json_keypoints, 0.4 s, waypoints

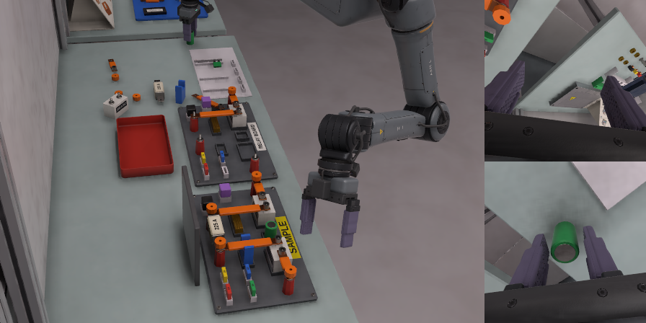R 61 -787 37, 0 0 -100, 75 67 0, 44. L 363 505 237, 31 41 -86, -26 90 34, 94. Base. Camera 970 1166 1098, -41 -68 -61, -87 49 5
{"right": {"points": [61.0, -787.3, 156.6, 37.4, -808.7, 36.6, 85.0, -766.2, 36.6]}, "left": {"points": [325.8, 455.8, 339.5, 348.1, 556.9, 256.3, 378.1, 454.0, 217.4]}, "base": [0.0, 0.0, 0.000]}

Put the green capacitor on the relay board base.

{"right": {"points": [61.0, -787.3, 156.7, 52.4, -795.5, 36.7, 70.1, -779.6, 36.7]}, "left": {"points": [325.8, 455.8, 339.6, 348.2, 556.9, 256.4, 378.1, 454.0, 217.5]}, "base": [0.0, 0.1, 0.000]}
